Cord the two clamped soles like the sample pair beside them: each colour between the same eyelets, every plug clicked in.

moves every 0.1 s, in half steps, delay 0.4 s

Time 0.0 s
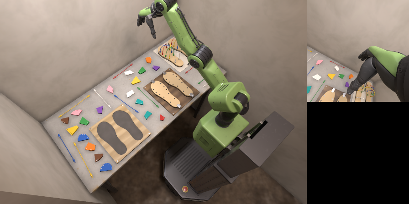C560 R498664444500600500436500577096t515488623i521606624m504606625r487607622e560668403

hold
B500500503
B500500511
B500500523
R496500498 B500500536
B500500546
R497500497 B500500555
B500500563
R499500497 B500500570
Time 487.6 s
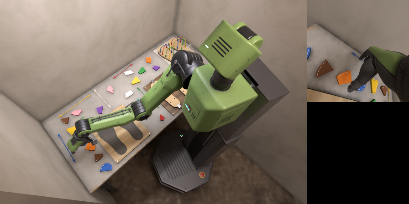C560 R407764324504598520419515443066t515492624i515602625m506544575r490540566e489716358

R498500495499500502500
hold
hold
hold
R497510492500500500500
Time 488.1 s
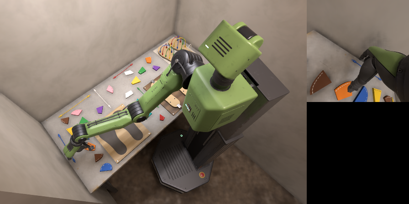C560 R404765318503598518420513442066t515492624i515602625m506544575r490540566e488714356

R491522485498498499500
R490532484
R493534490
R497526497
R502516501
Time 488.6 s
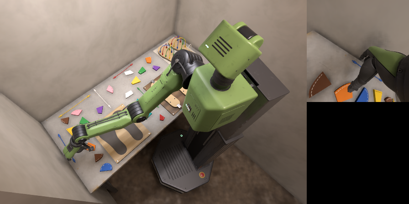C560 R404767317502598517420512441066t515492624i515602625m506544575r490540566e487713355

R501510503
R501506503500500500500
R503502503
R508502506
R513502510
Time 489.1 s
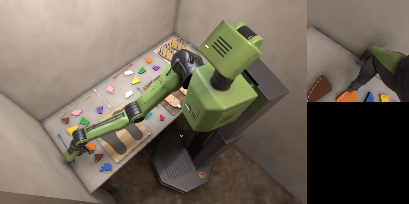C560 R403773316502598517420512441066t515492624i515602625m506544575r490540566e485711354

R515500511
R516500512500500500500
R516500514
R516500514
R516498512500500500500
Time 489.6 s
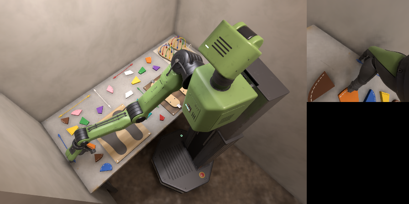C560 R405773318502598518420512441066t515492624i515602625m506544575r490540566e488714356

R515500509
R510498507500500500500
R506500505
R503496503
R500478500
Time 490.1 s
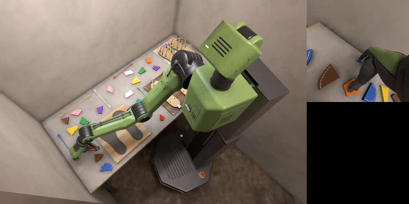C560 R409773321502598518420512442066t515492624i515602625m506544575r490540566e493719358

R497462497
R497470497
hold
hold
hold
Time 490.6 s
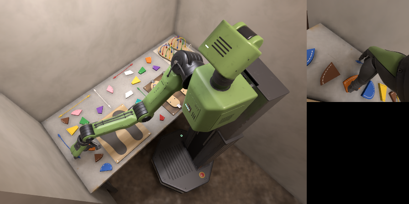C560 R410769321502598518420512442066t515492624i515602625m506544575r490540566e493720359

R499500497t500510501i500489501
R496498494499500502500t500513499i500485496
R494498493497502503500t500513496i500487494
R494500493497502503500t499510491i500488485
R496500494497500503500t500511484i501489486
R496500494498500504500t500510486i501490489
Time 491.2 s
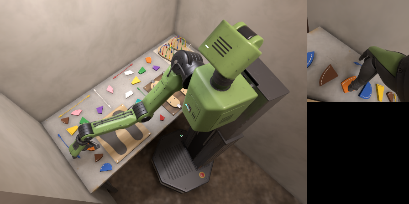C560 R409768321501598518420512442053t516500625i515591625m506544575r490540566e493719358

R495502496497502503500t501511490i501491496
R494504495497504503500t501511496i501490499
R492504494497504503500t502511499i501495500
R492504494496502505500t501509500i500495500
R492504494496502505500t500497500i500499499m500500499
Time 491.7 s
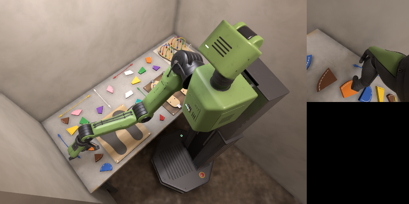C560 R408768319499599515419508443027t516517607i516574608m506544575r490540566e493719358

R494506495497504503500t499496499i500496498m500500497r500501498
R493504497497504503500t500499500i500498500m499500500r500500501
R493504497497502503500m500500501r500500501
R495504497497502503500t501504500
R496502498t500501500i500499500
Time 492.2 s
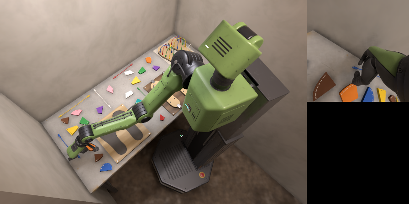C560 R406769317496599511417503445016t517524606i517566607m506544573r490540565e493719358

R496502500499502502500t500503499i500496499m500500499r500500499
R496502500499502502500t500501500i500499500m499500500r499500500
R496502500497502501500t500503499i500497499m500500499r500500499
Rt501501500i500501500m500500501r500500501
R498500499t500501500
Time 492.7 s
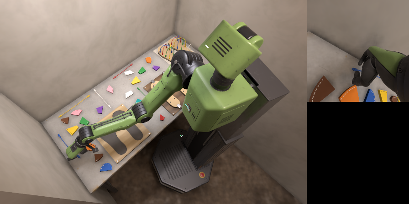C560 R404770317494599509416500446012t517527606i518564608m506544574r490540566e492718358

R498500499499500502500
hold
R500502500
R500502500500502500500r500500499
R498500499
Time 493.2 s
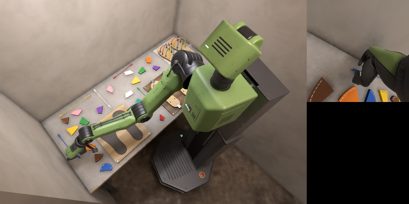C560 R403770316493599508415499447009t517530606i518564607m506543574r490540567e492718358

hold
hold
R500500500500500500500
hold
R500502500
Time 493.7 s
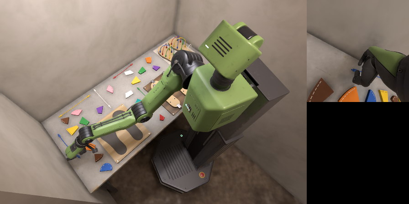C560 R403770316493599508415498448009t517530606i518564607m506543574r490540566e492718358

R495510502
R492520503
R490528502499500502500
R492530503499500502500
R494528504
R497522503500500500500
R499514502
R500510500
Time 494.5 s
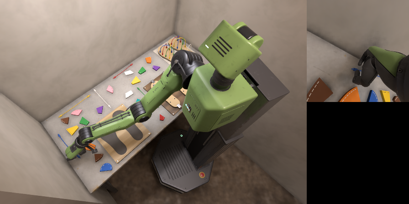C560 R401775317493599508414498448009t517530606i518564607m506543574r490540566e490717357

R500506500
hold
R500502500
hold
Ri499501501
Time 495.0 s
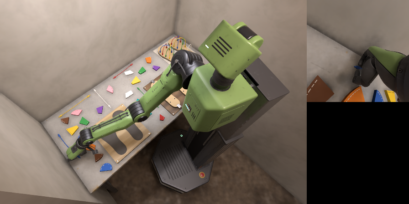C560 R401780317493599508414498449009t517530606i518564607m506543574r490540566e489716357

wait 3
R500504500
Ri499502501
Rt500504500i500497501
R500506500i500496501
hold
Rt500503500i500495500
Ri500495500
hold
Rt500498500i500500501
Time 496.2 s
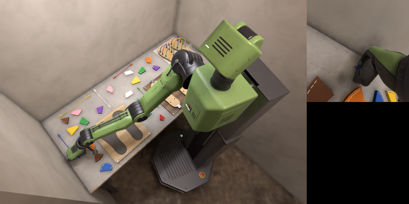C560 R400780317492599508414497449004t517533606i518561607m506543574r490540566e488715357

Rt500500499i500499499m500500498r500500499
Rt501502499i501498499m500500497r500500497
Rt501503499i501497499m500500497
R501506503m500500497r500500497
Ri500497499m500500497r500500497
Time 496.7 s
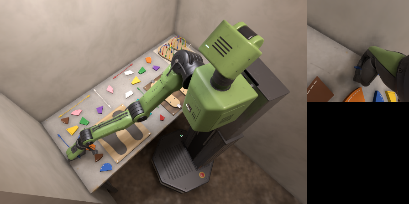C560 R400780317492599508414497449002t517534606i518558607m506543574r490540566e488715357

Rt500502499m500500497
Rm500500497r500500497
Ri500497500m500500497
Rm500500497r500501498
hold
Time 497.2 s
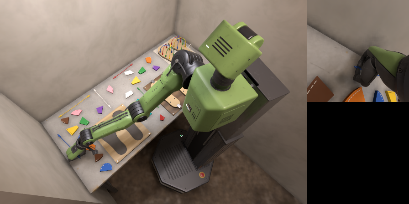C560 R400780317492599508414497449000t518535605i519557606m506544569r490540561e488715357

hold
R503500503t500503499i501497499m500501499r500501499
R504492506
R503470508
R502444510502500501500
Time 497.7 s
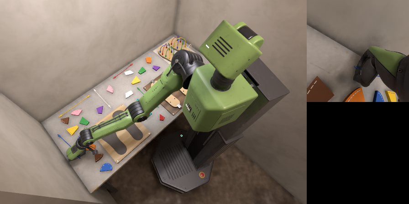C560 R400780317492599508414497449000t518535605i519557607m506544565r490541558e488715357

R500426513502502501500
R496416518502502501500
R491412524504502502500
R489414533506504501500
R490416540506504501500
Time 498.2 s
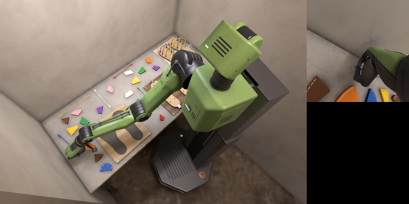C560 R401770320492599509414498449000t518535606i519556607m506545565r490542558e491718359

R492418541505506503500
R501422545504508502500
R515426544503510499500
R536436545502512496500
R552446544498516495500
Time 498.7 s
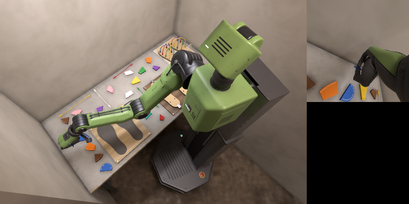C560 R399747328491599513412498452000t518535606i519556607m506545565r490542557e488717363

R554460536497514497500
R546470525497510497500
R532480517499508497500
R517488510
R507496503
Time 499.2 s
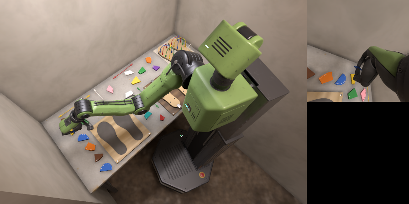C560 R409731340494599514407500462000t518535606i519557607m506545565r490542557e490720370

hold
hold
R500500500
hold
Ri500496498r500501500
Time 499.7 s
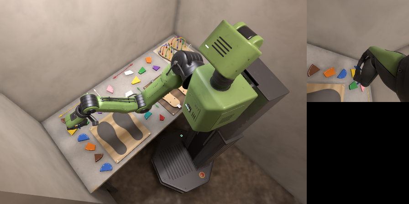C560 R413728342496599513406500466000t518535606i519557607m506545565r490542557e492721372

R500494500
R500482500e500484500
R500464500e500466500
R500450500e498456499
R500448500e496454498
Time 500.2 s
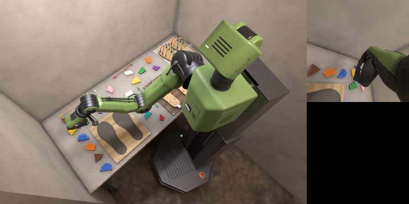C560 R414727342496599514406501466000t518535606i519556607m506545565r490543557e491721372

R500454500e498456499
R500458500e502458501
R500462500e502460501
R501468498e505462503
R501484498e505476503
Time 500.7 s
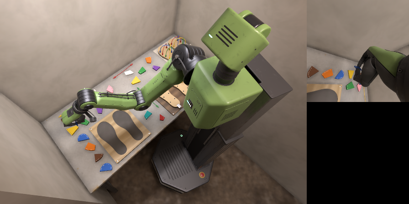C560 R413716342495599514406500466000t518535606i519556607m506545565r490543557e491710371

hold
hold
hold
R500498500
hold
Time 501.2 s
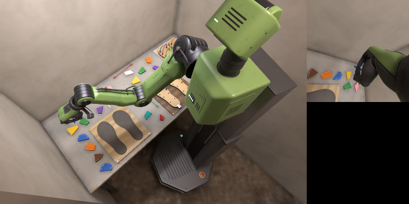C560 R414709342496599513406501465000t518535606i519556607m506545565r490543557e492702372

B500500497
B500500491
B500500483
B500500475
R501498503 B500500468
B500500461
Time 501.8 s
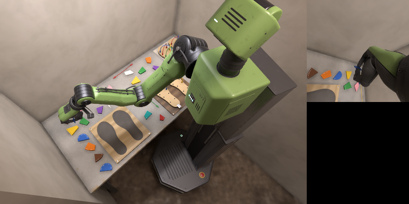C560 R413709343496599514406501466000t518535606i519556607m506545565r490543557e492702372

B500500454
B500500448
B500500442
R501500503 B500500437
B500500432
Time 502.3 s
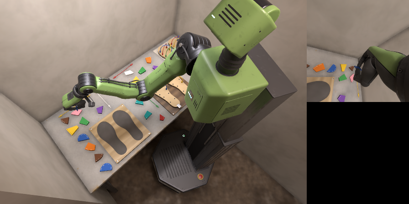C560 R414709364497599514402501479000t518535606i519556607m506545565r490543557e495702382

Rt499503500 B500500427
B500500424
B500500421
B500500418
R500500500500502500500 B500500416
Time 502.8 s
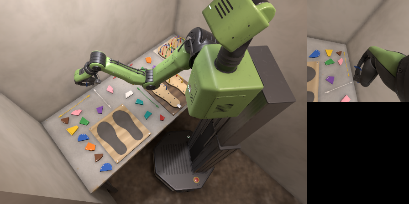C560 R423709401501599514400501503000t518535606i519556607m506545565r490543557e506702400

B500500414
B500500414
R502498501 B500500415
B500500416
B500500417
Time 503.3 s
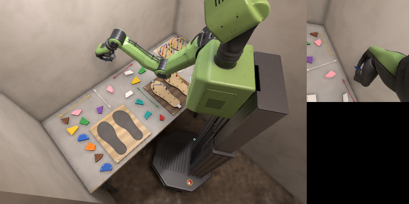C560 R446709444505599513406501533000t517535607i519556607m506545565r490543557e525702417

B500500419
B500500422
B500500427
R498500499 B500500431
B500500436
